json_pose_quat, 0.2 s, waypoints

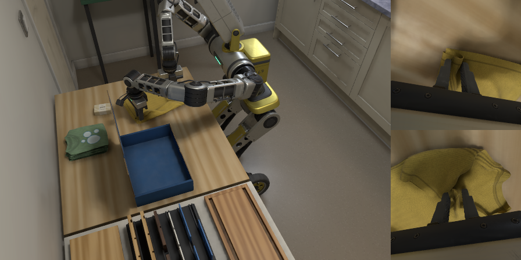R 339 -30 26, 0 0 -100, -100 -1 0, 24. L 527 96 21, 0 0 -100, 24 -97 0, 20. Base. Camera 613 1231 1052, -21 -67 -71, -95 32 -2
{"right": {"position": [0.339, -0.030, 0.026], "rotation": [0.001, 0.712, -0.702, 0.000], "gripper": 0.024}, "left": {"position": [0.527, 0.096, 0.021], "rotation": [0.000, 0.992, 0.122, 0.000], "gripper": 0.020}, "base": [0.000, 0.000, 0.000]}

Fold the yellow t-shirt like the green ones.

{"right": {"position": [0.340, -0.032, 0.027], "rotation": [0.001, 0.712, -0.702, -0.001], "gripper": 0.030}, "left": {"position": [0.530, 0.085, 0.021]}}
